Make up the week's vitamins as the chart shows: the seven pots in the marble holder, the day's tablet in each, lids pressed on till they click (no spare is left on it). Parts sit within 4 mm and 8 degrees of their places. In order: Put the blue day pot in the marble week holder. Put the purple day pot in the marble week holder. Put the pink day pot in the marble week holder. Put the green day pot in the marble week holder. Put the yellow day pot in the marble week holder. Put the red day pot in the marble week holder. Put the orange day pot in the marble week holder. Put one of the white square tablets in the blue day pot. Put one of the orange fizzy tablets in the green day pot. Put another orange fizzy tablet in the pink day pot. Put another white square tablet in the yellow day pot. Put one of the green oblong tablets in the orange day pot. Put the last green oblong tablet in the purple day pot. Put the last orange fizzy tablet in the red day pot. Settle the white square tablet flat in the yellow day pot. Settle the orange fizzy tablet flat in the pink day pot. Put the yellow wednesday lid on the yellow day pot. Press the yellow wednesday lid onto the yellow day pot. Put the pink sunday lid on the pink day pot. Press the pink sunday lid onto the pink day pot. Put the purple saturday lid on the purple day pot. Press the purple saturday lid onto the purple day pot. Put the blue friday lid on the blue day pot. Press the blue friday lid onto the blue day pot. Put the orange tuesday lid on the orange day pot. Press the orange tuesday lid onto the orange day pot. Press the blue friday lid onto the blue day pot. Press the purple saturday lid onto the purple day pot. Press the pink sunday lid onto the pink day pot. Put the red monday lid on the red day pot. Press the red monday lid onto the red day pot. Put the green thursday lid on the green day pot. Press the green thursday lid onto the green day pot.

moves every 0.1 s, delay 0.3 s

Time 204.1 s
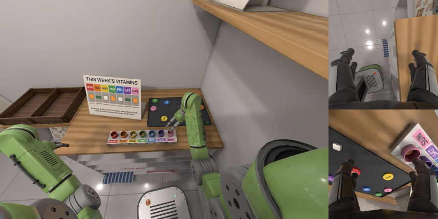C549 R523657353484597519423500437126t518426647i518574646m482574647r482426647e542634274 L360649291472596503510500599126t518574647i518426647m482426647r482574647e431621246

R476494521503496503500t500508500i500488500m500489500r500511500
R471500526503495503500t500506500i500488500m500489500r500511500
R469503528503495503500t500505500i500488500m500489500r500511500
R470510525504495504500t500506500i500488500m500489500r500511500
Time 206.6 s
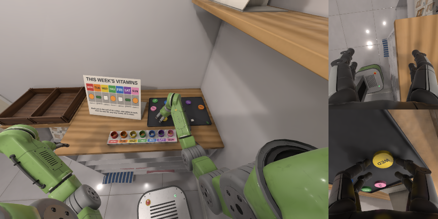C549 R498670374474593525432500427057t518463647i518536646m482537647r482464646e535636289 L360649291472596503510500599126t518574647i518426647m482426647r482574647e432621246

Rt500511500i500490500m500489500r500511500
Rt500504499i500493499m500494499r500506499
Rt500509498i500484497m500487497r500513497
Rt500512496i500480495m500483495r500517495
Rt500513497i500482496
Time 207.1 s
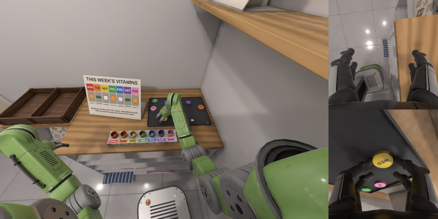C549 R497670374474593524432500427051t518468647i518535647m482532647r482468647e535636289 L360649291472596503510500599126t518574647i518426647m482426647r482574647e431622246

R502499499t500514497r500510498
R502495499i500482497m500496500r500504500
R501490499t500511497i500485497m500501501r500499501
R500484499t500506499i500489498m500507503r500493503
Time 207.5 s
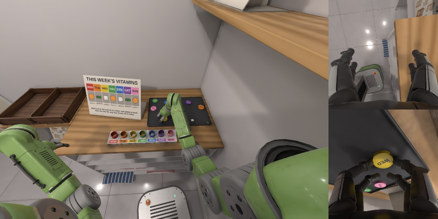C549 R497671374474593525432500427042t518471646i518529646m482516643r482484642e535636289 L360649291472596503510500599126t518574647i518426647m482426647r482574647e431621246

R500478499t500504500i500491499m500510503r500490503
R501474499i500492498
R497471497500498500500t500505499i500493499
R491471492500496500500t500507498i500492498m500501500r500499500
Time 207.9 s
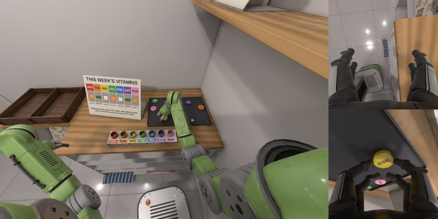C549 R498666374474593525432500427043t518471646i518530647m482516644r482484644e535635289 L360649291472596503510500599126t518574647i518426647m482426647r482574647e431621245

R481477485500495500500m500499500
R471488478499495500500t500507498i500490498m500498499r500502499
R463496472499495500500i500490498m500499500r500501500
R459499469500495500500t500506499
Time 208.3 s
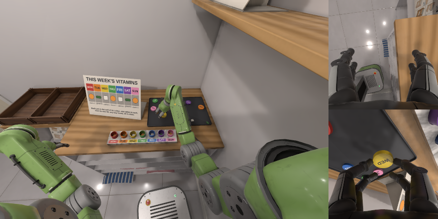C549 R496656373473593525434501425043t518471647i518530647m482522645r482478645e533631291 L360649291472596503510500599126t518574647i518426647m482426647r482574647e431621245

R458500469500494500500
R459500469500494501500
R460500469499495501500
R459499469499494500500m500499500r500501500
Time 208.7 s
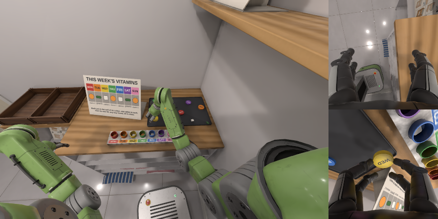C549 R479653361472593522440501420043t518471647i518530647m482521645r482479645e528632288 L360649291472596503510500599126t518574647i518426647m482426647r482574647e432621245

R460499470500494500500i500491498m500500499r500500499
R462502471500495501500
R467505475500496501500r500499500
R474507480500496501500t500507498i500490498r500500501
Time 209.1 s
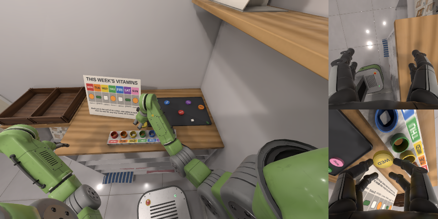C549 R461653348470594519447500415043t518471647i518530647m482521645r482480645e522632283 L360649291472596503510500599126t518574647i518426647m482426647r482574647e432621246

R483506486500497501500m500499500
R492504492t500506498i500491498m500500501
R498501496t500506499
R500500498500499501500
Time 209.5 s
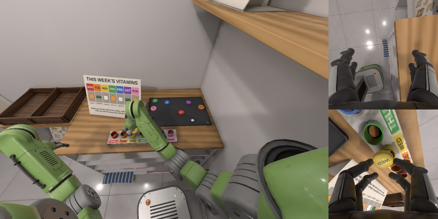C549 R448655339469593518452500412043t518471647i518530647m482521644r482479645e517632280 L360649291472596503510500599126t518574647i518426647m482426647r482574647e432621246

R500500499
hold
hold
R501499499
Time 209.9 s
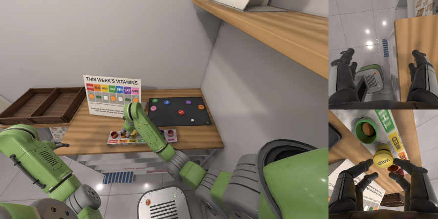C549 R446656337468593517453500412043t518471647i518530647m482521645r482480645e516633279 L360649291472596503510500599126t518574647i518426647m482426647r482574647e432621246

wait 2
R502503498
R502507498
R501510498
R501510499
R500507500
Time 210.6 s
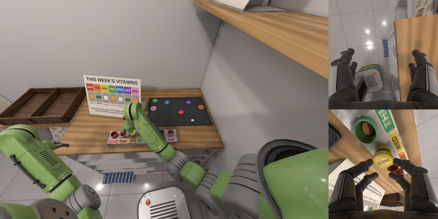C549 R446657337468593517453500412043t518471647i518530647m482521645r482480645e516633279 L360649291472596503510500599126t518574647i518426647m482426647r482574647e432621246

R500505500i500490498m500499500
R500503500m500500499
R500503500t500507498i500489497m500498499r500501499
Rt500509498i500487497m500497499r500503499
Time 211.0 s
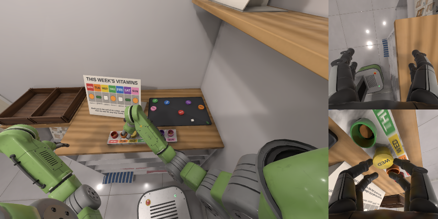C549 R446660337468593517453500412043t518471647i518530647m482521645r482480645e517635278 L360649291472596503510500599126t518574647i518426647m482426647r482574647e432621246

Rt500510498i500485497m500496499r500505498
Rt500511497i500483496m500495498r500505498
Rt500512497i500482495m500494498r500506498
R501502499499500500500i500481495
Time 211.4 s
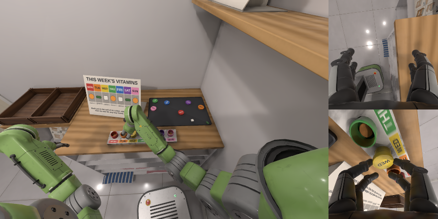C549 R445661338468593517453500412043t518471646i518530646m482519644r482481645e516635279 L360649291472596503510500599126t518574647i518426647m482426647r482574647e431622246

R502502500
R503503501m500499500r500501500
R503503501500500500500t500511498i500482496m500501501r500499501
Rt500510498i500483496m500502501r500498501
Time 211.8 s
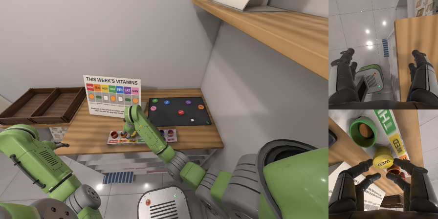C549 R445661338468593517453500412042t518472646i518530646m482513642r482487643e516634279 L360649291472596503510500599126t518574647i518426647m482426647r482574647e431621246

R502500499t500508498i500486497m500504501r500496501
R501500497m500504501r500496501
Rt500507498i500488497m500504501r500496501
Rt500509498i500487497m500501500r500499500
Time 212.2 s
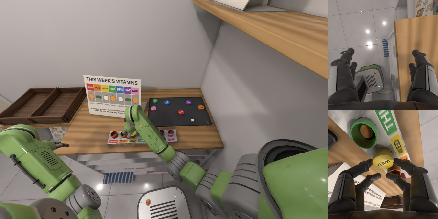C549 R446661338468593517453500412042t518471647i518530646m482513643r482487643e517635279 L360649291472596503510500599126t518574647i518426647m482426647r482574647e432621246

Rt500512497i500484496m500497499r500503499
Rt500513497i500483496m500495498r500505498
Ri500482496
hold
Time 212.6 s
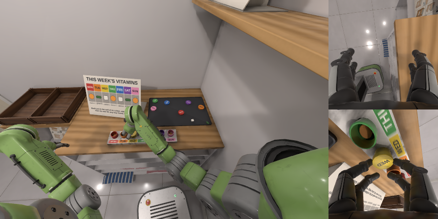C549 R446661337468593517453500412043t518470647i518529646m482517644r482483644e517635278 L360649291472596503510500599126t518574647i518426647m482426647r482574647e432621246

Rt500509498i500487497
Rt500503499i500496499m500501500r500499500
Rt500499500i500501500
Rt500499500i500501500m500503501r500497501
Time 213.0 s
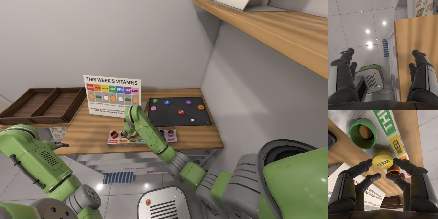C549 R446661337468593517453500412042t518471647i518529646m482513642r482487642e517635278 L360649291472596503510500599126t518574647i518426647m482426647r482574647e432621246

Rt500499500i500502500m500503501r500497501
Rt500498500i500502500m500504501r500496501
Rt500494500i500506500m500509501r500491501
Rt500492500i500508501m500517503r500483503
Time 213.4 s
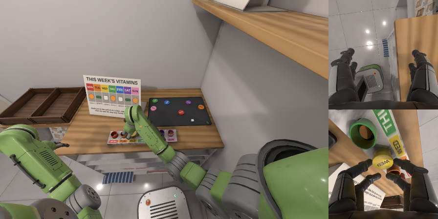C549 R446661337468593517453500412045t518469647i518530646m482514642r482486642e517635278 L360649291472596503510500599126t518574647i518426647m482426647r482574647e432621246

Rt500495500i500505501m500517503r500483503
Rt500499500i500501500m500513502r500487502
R501498499m500507501r500493501
R501493499
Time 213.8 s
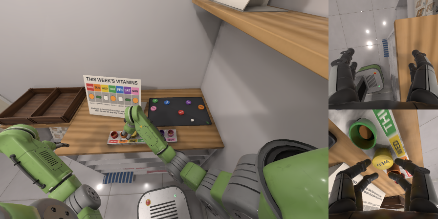C549 R446662337468593517453500412056t518463647i518535646m482523644r482477644e517635278 L360649291472596503510500599126t518574647i518426647m482426647r482574647e432621246

R502487500t500501500r500498500
R504484505m500501500
R506485511m500501500
R510492517i500501500
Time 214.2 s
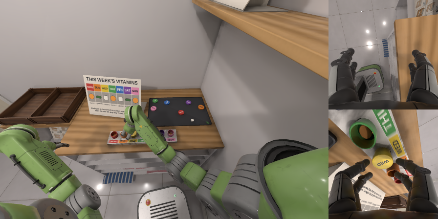C549 R446661337468593517453500412058t518462647i518537647m482535646r482465646e517634278 L360649291472596503510500599126t518574647i518426647m482426647r482574647e432621246

R512499520
R509508514
R504515506
R502517501
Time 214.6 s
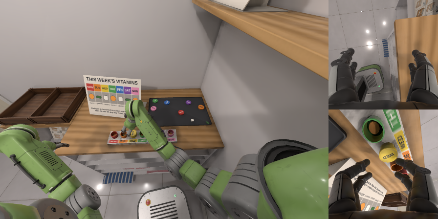C549 R448655342468593517453500412058t518463647i518536646m482536646r482464646e516632282 L360649291472596503510500599126t518574647i518426647m482426647r482574647e432621246

R502518500
R502522500i500499502
R502523500
R502523500i500500505
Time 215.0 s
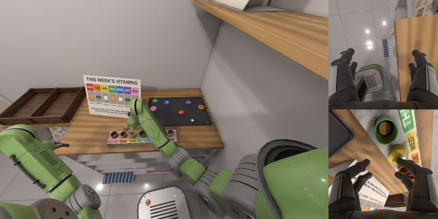C549 R450659346468593517453499412059t518463647i518538645m482536646r482463646e517633283 L360649291472596503510500599126t518574647i518426647m482426647r482574647e431622246

hold
Ri500501506
Ri500502507
R503520500
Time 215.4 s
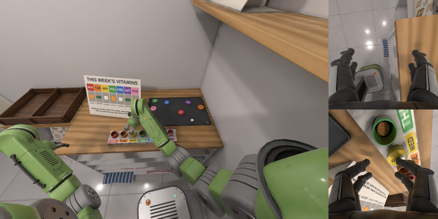C549 R449660347466593515453497412057t518463647i518536643m482536646r482463646e516633285 L360649292472596503510500599126t518574647i518426647m482426647r482574647e431622247

R503510500i500502508
R501500498i500503507
R495494488
R489493477
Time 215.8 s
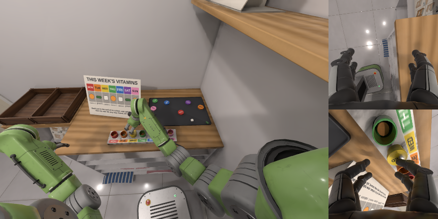C549 R449659347466593514453496412057t518463647i518536644m482536646r482463646e516632286 L360649292472596503510500599126t518574647i518426647m482426647r482574647e431622247

R489501476i500504501
R493511482i500501498
R498513491i500499496
R501507498
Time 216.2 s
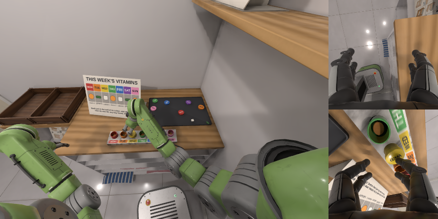C549 R448657341468594515453498412059t518463647i518537651m482536646r482463646e516632281 L360649291472596503510500599126t518574647i518426647m482426647r482574647e432621245

R501503500
Ri500500499
hold
hold
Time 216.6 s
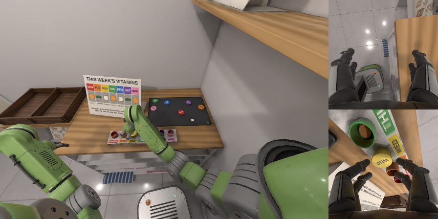C549 R446661337468593517453500412058t518463647i518537648m482536646r482463646e516635279 L360649291472596503510500599126t518574647i518426647m482426647r482574647e432621246

hold
hold
Rt500503500i500497500m500497500r500503500
Rt500509500i500492500m500492500r500508500
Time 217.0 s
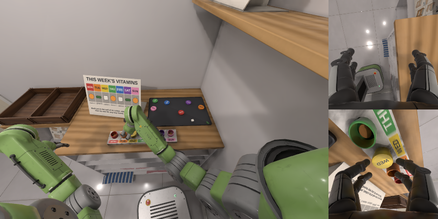C549 R446661337468593517453500412058t518463647i518537647m482536646r482463646e517635278 L360649291472596503510500599126t518574647i518426647m482426647r482574647e432621246

Rt500502500i500498500m500498500r500502500
Rt500505499i500492499m500493499r500507499
Rt500503500i500498500m500498500r500502500
Rt500505500i500495500m500495500r500505500
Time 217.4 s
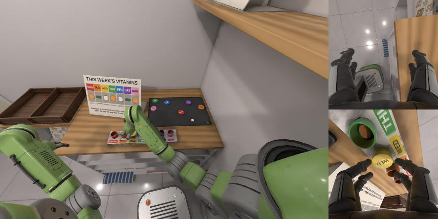C549 R446661337468593517453500412049t518468647i518533647m482532646r482468646e516635278 L360649291472596503510500599126t518574647i518426647m482426647r482574647e432621246

Rt500499500i500501500m500496500r500504500
Rt500503499i500495499
Rt500508498i500488497m500491498r500508498
Rt500513497i500482495m500486496r500514496
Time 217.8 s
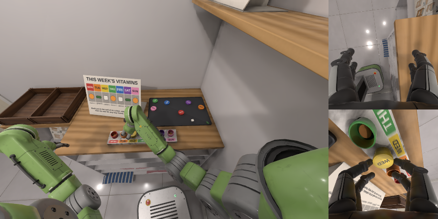C549 R446661337468593517453500412045t518470647i518531647m482528646r482471646e517635278 L360649291472596503510500599126t518574647i518426647m482426647r482574647e432621246

hold
R501498499t500514496i500481495m500490497r500510497
R501496499m500495499r500505499
R501493499t500514497m500498500
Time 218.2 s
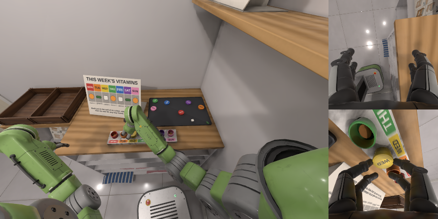C549 R446661337468593517453500412042t518471646i518529646m482517644r482482644e517635278 L360649291472596503510500599126t518574647i518426647m482426647r482574647e432621246

R501492500t500513497i500482496m500500501r500500501
R501494499t500511497i500484496m500502501r500498501
R501496499t500510498i500485497m500504501r500496501
Rt500508498i500487497m500506501r500494501
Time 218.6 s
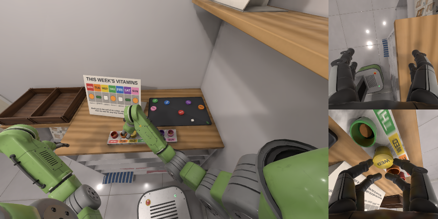C549 R446660337468593517453500412042t518471646i518529646m482511642r482489642e516634278 L360649291472596503510500599126t518574647i518426647m482426647r482574647e432621246

Rt500507499i500489498m500506502r500494502
hold
Rt500510498i500486497m500499500r500501500
Ri500485497m500497499r500503499
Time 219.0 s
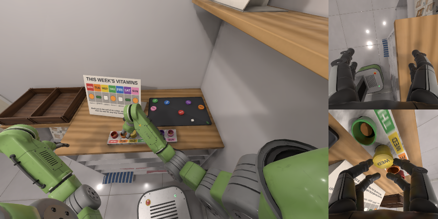C549 R446658337468593517453500412042t518471647i518529646m482516643r482484643e516634279 L360649291472596503510500599126t518574647i518426647m482426647r482574647e432621246

Ri500486497
Ri500487497m500499500r500501500
Rt500509497i500488497m500502500r500498500
R502502499t500508498m500503501r500497501
R502505499i500489498r500497501
R501507499t500509498i500488497m500501500r500499500
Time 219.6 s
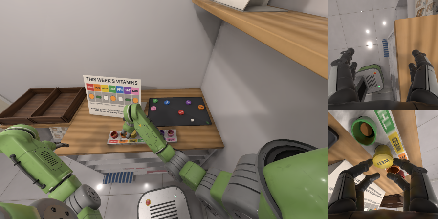C549 R445658337468593517453500412042t518471647i518529647m482515644r482484644e516634279 L360649291472596503510500599126t518574647i518426647m482426647r482574647e432621246

R501506499t500510497i500486496m500498499r500503499
Ri500485496m500497499
R501501500t500511497m500497499r500503499
Ri500484496m500497499r500502499
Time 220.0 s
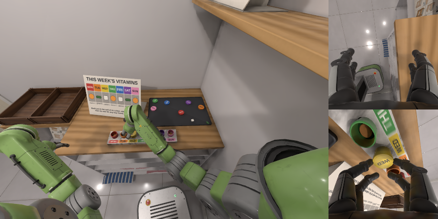C549 R446661337468593517453500412043t518471647i518529647m482518644r482482644e516634278 L360649291472596503510500599126t518574647i518426647m482426647r482574647e432621246

hold
Rm500499500r500501500
hold
R501500499t500508498i500489497
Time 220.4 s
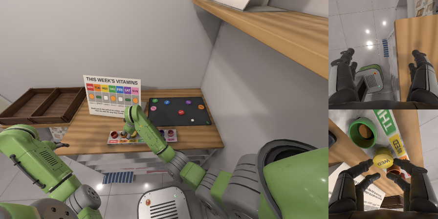C549 R446661337468593517453500412042t518471646i518529647m482514643r482485643e516635278 L360649291472596503510500599126t518574647i518426647m482426647r482574647e432621246

Rt500502500i500497500
Rt500499500i500501500m500501500r500499500
Rt500499500i500501500m500502500r500498500
Rt500498500i500502500m500503500r500497500
Rt500498500i500502500m500503500r500496500
Rt500494500i500506500m500510501r500490501
Rt500492500i500507500m500517503r500483503
Rt500495500i500504500m500517503r500484503
Rt500499500m500512502r500488502
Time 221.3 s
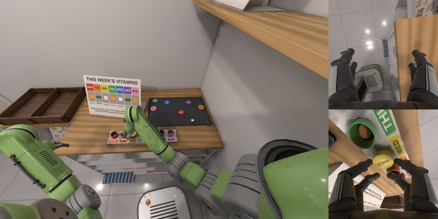C549 R446662337468593517453500412048t518468647i518532647m482516643r482483643e517635278 L360649291472596503510500599126t518574647i518426647m482426647r482574647e432621246

hold
Rm500503500
R502497499r500498500
R502487500
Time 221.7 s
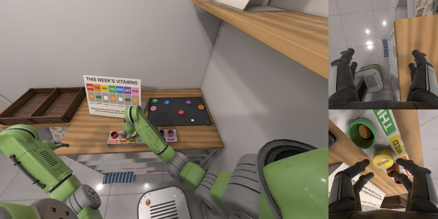C549 R446662337468593517453500412059t518462647i518537647m482534646r482466646e517635278 L360649291472596503510500599126t518574647i518426647m482426647r482574647e432621246

R505479504m500501500
R514478514500502500500
R525483525500504500500
R533490532500506500500
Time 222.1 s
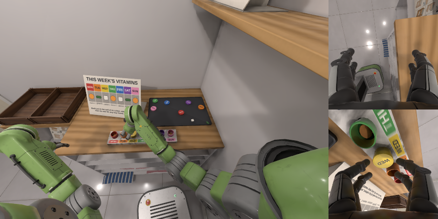C549 R446660337468593517453500412059t518463647i518537647m482536646r482464646e516634279 L360649291472596503510500599126t518574647i518426647m482426647r482574647e432621246

R538497535500506500500
R540499536500506500500
R540499535500506500500
R538500536500506499500
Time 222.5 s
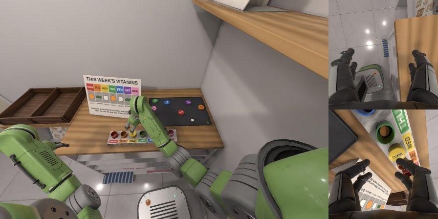C549 R455653347469593519448500414059t518463647i518537647m482537646r482463646e518631284 L360649291472596503510500599126t518574647i518426647m482426647r482574647e432621246

R535500539501506499500
R529499544501506500500
R522499547500506500500
R511499549500506500500
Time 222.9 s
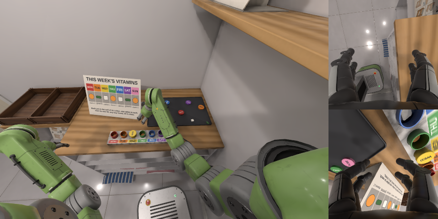C549 R471653362471593520441499419059t518463647i518537647m482537646r482463646e523630290 L360649291472596503510500599126t518574647i518426647m482426647r482574647e432621245

R502500550501507500500
R494504548502507500500
R491509540501506500500
R492517524501504500500
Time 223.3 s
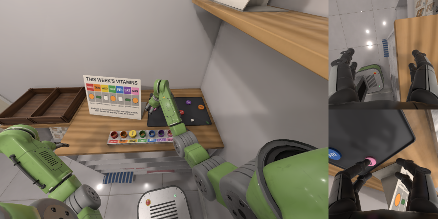C549 R480653379473594522436499423059t518463647i518537647m482537646r482463646e524624302 L360649291472596503510500599126t518574647i518426647m482426647r482574647e432621245

R496521509
R499515500502501501500
R500505498
R501501498
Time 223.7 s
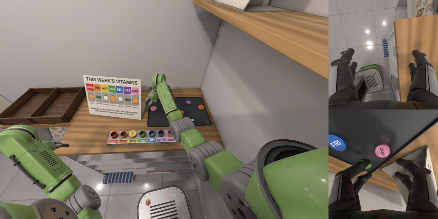C549 R477657398475594524429499429059t518463647i518537647m482537646r482463646e521614313 L360649291472596503510500599126t518574647i518426647m482426647r482574647e432621245

hold
hold
R500501499
R500507499
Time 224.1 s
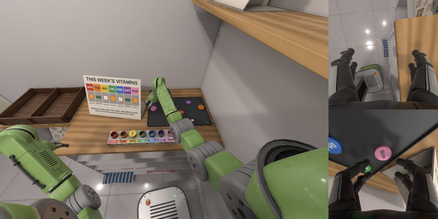C549 R477661399475593526429500430059t518463647i518537647m482537646r482463646e521615312 L360649291472596503510500599126t518574647i518426647m482426647r482574647e432621245

R499514500
R499519501
R499518501500500500500
R500513500
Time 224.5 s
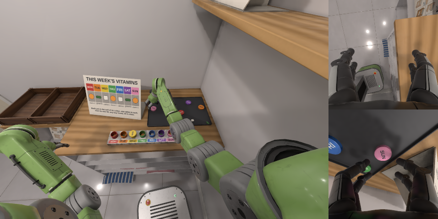C549 R476663399475593526428500430059t518463647i518537647m482537646r482463646e521616312 L360649291472596503510500599126t518574647i518426647m482426647r482574647e432621245

R500506500
R501502499
hold
hold
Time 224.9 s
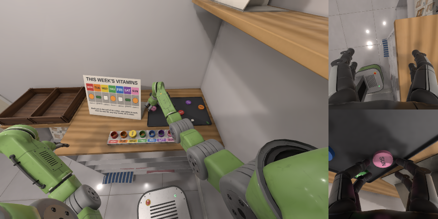C549 R476670400475593525429500430059t518463647i518537647m482537646r482463646e521616312 L360649291472596503510500599126t518574647i518426647m482426647r482574647e432621245

Rt500503500i500497500m500497500r500503500
Rt500508500i500492500m500492500r500508500
Rt500502500i500498500m500498500r500502500
Rt500506499i500490499m500492499r500508499
Rt500510498i500484497m500486497r500514497
